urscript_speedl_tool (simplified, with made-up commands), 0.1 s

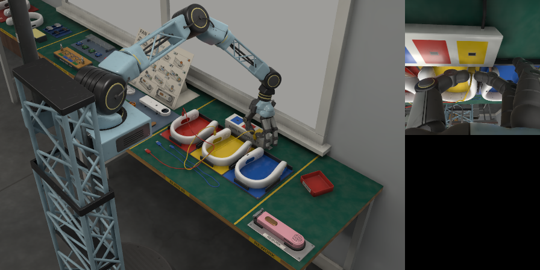R 248 1423 1797, -18 95 -24, 71 -4 -71, 8, tips 0 -18 159, 30 95 176, 0 13 161, -30 94 176. Base. Camera 1489, 0 62 78, 100 0 0

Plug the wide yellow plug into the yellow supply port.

speedl(in_tool([0.000, 0.000, 0.000, 0.00, 0.00, 0.00]), a=5)
rq_move(255)
set_thumb([0.000, 0.000, 0.000])
set_index([0.000, 0.000, 0.000])
set_middle([0.000, 0.000, 0.000])
set_ring([0.000, 0.000, 0.000])
set_base([0.000, 0.000, 0.00])
